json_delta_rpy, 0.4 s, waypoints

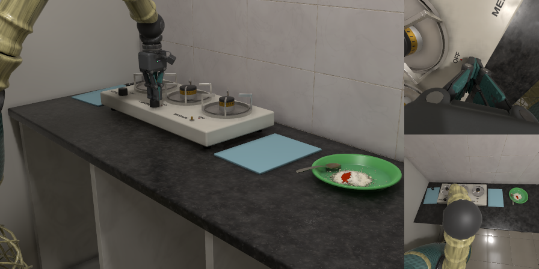R 665 -166 113, 0 0 -100, -99 -11 0, 0. Base. Camera -345 -1613 597, 60 72 -34, 76 -65 -2

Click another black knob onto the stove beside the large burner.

{"arm": {"position": {"x": -0.3, "y": 0.7, "z": -10.2}, "rotation": {"roll": 0.1, "pitch": 0.4, "yaw": 0.0}}}
